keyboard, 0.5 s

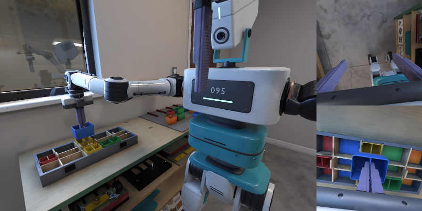R -398 303 705, 1 100 0, 70 -1 72, 2. L 119 30 189, 0 100 0, -72 0 70, 128. Base. Camera 443, 0 26 97, 100 2 0

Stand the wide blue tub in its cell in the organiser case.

R> a71 f14 s40 x2
